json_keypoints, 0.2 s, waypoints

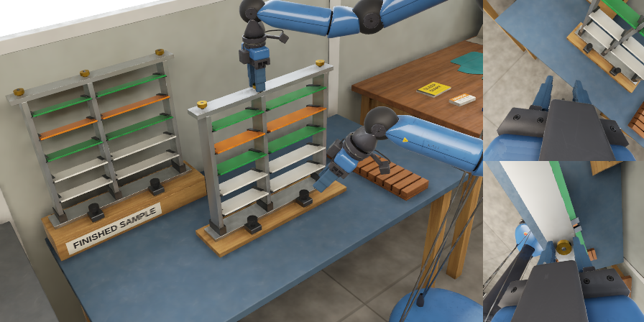R 696 -20 489, 0 0 -100, 75 -66 0, 37. L 414 231 362, 59 3 -81, 2 -100 -2, 42. Base. Camera 117 1239 1074, 39 -76 -52, -90 -42 -7
{"right": {"points": [696.2, -20.7, 608.6, 674.9, -1.4, 488.7, 717.9, -39.3, 488.6]}, "left": {"points": [343.4, 227.7, 459.0, 414.8, 200.4, 361.5, 413.4, 262.1, 362.7]}, "base": [0.0, 0.0, 0.000]}

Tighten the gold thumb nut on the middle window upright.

{"right": {"points": [696.7, -20.6, 608.3, 668.9, -12.9, 488.3, 724.3, -27.7, 488.2]}, "left": {"points": [343.4, 227.7, 458.9, 414.8, 200.4, 361.4, 413.4, 262.1, 362.6]}, "base": [0.0, -0.1, 0.000]}
